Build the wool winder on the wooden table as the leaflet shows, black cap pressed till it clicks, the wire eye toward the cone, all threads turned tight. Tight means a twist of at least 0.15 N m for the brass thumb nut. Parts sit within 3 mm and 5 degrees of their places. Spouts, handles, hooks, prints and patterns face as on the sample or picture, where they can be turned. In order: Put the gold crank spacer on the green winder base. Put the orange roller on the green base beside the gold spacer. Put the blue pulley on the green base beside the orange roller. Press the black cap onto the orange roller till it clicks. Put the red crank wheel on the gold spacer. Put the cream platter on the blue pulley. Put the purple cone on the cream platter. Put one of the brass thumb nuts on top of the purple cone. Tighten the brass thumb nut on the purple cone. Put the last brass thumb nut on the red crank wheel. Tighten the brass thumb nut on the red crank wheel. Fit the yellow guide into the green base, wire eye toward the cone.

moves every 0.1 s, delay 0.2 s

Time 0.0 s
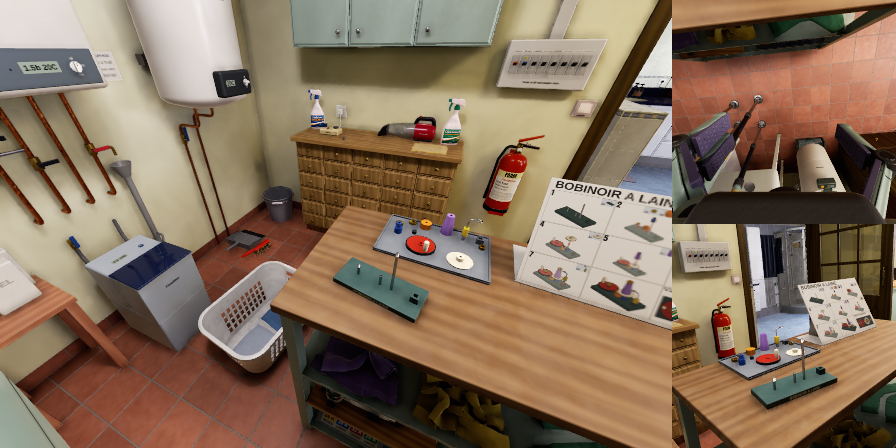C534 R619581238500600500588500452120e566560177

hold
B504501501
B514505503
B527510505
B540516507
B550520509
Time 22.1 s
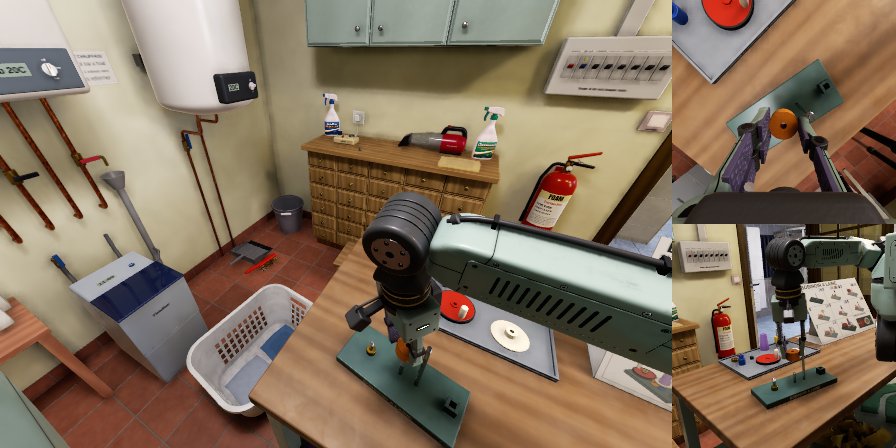C534 R532607311520598506530500404035e594550255

R500508500
R500503501
hold
R500500500
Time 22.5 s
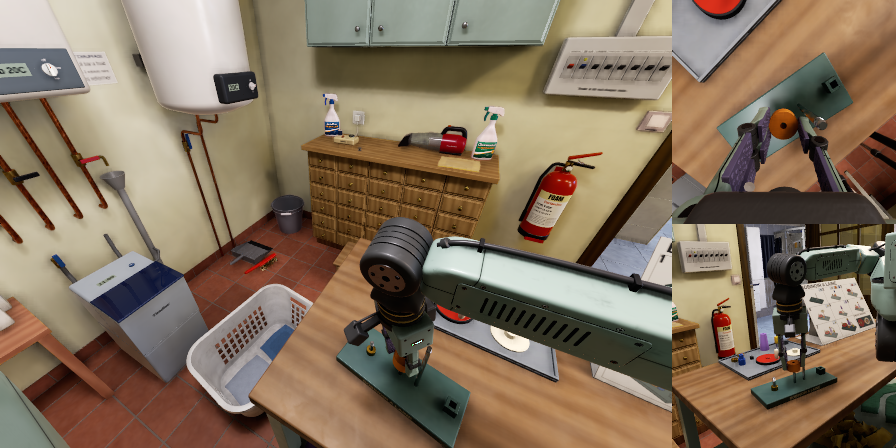C534 R532612311520598506530500404035e594551255

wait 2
R500501500
R500503500
R500504500
R500504500
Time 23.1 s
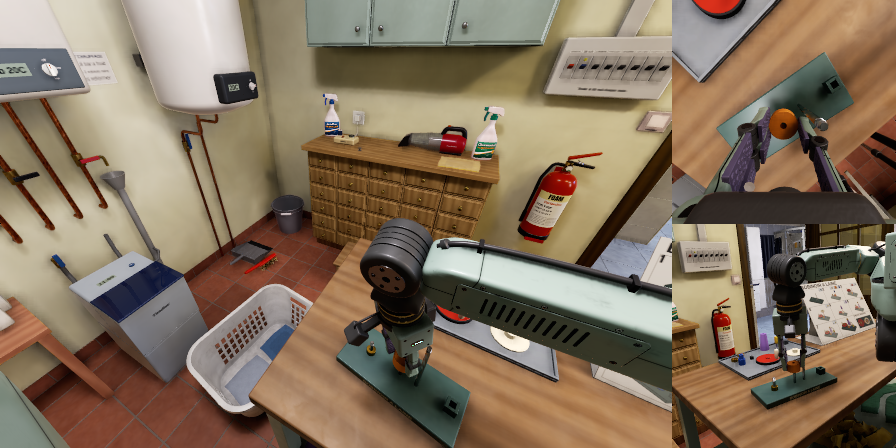C534 R532612311520598506530500404035e594551255

R500504500
R500505500
R500505500
R500505500
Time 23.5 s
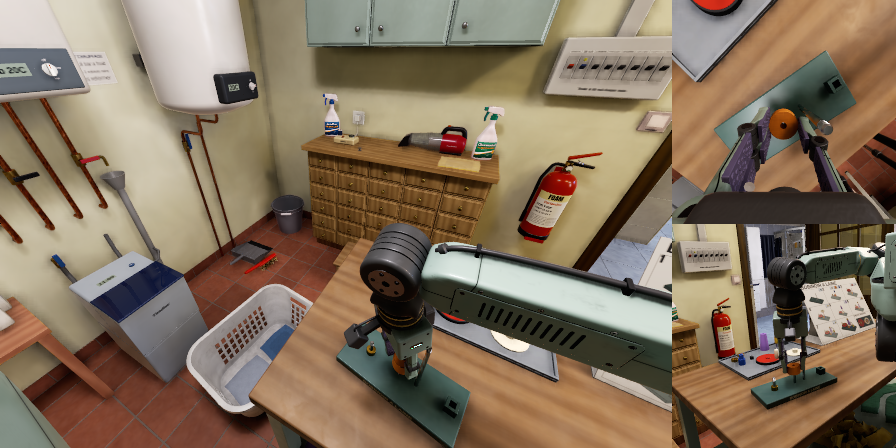C534 R532614311520598506530500404035e595552256

hold
hold
hold
R500507500
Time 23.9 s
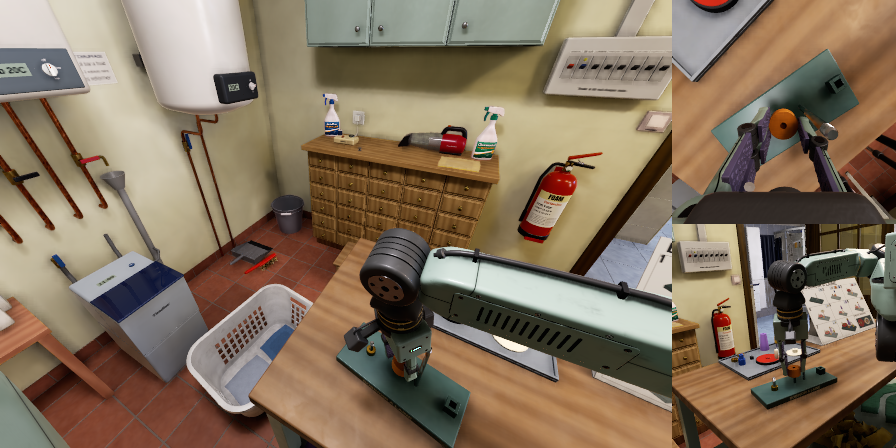C534 R532616311520598506530500404035e595553256

R500513502499500500500
R500511502
hold
hold
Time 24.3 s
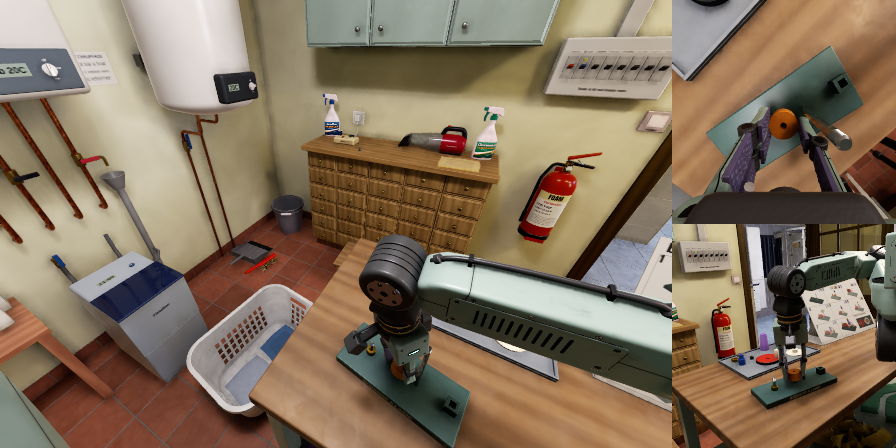C534 R532619311520598505530499405035e595554257

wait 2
R500501501
R500502501
R500503501e499502499
R500503501e499503499
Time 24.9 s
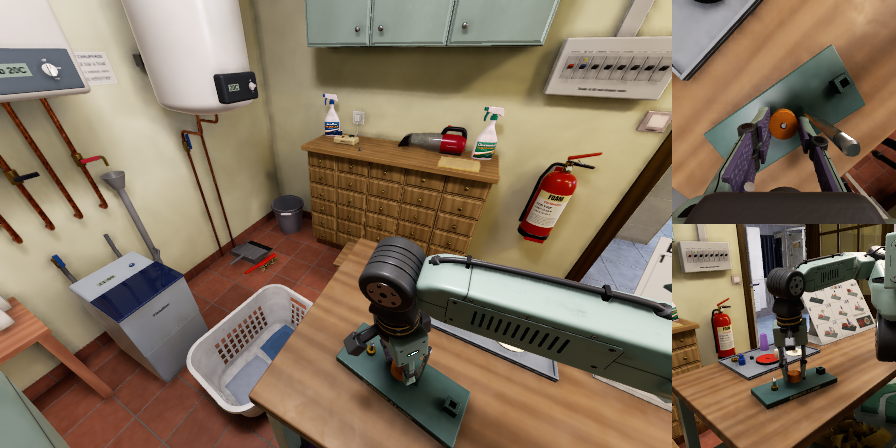C534 R532620311520598505530499405035e595554258

R500503501e500505499
R500503501
hold
hold
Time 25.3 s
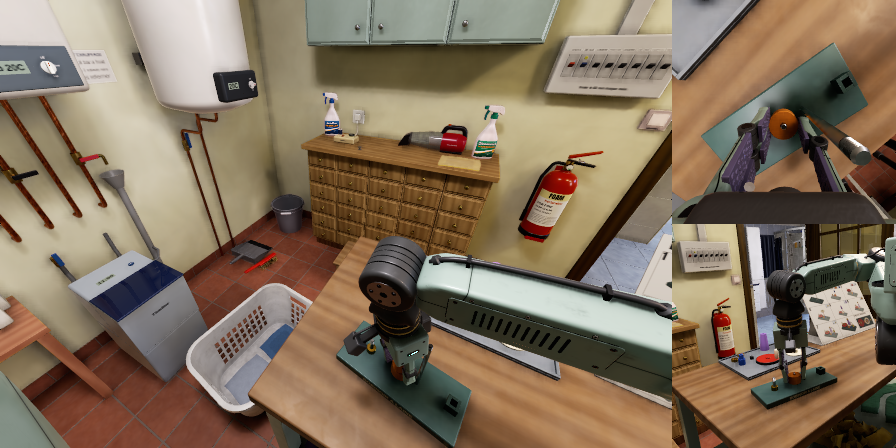C534 R532619311520598505530499404035e595553258

hold
R500500501501500500513
hold
R500500501
hold
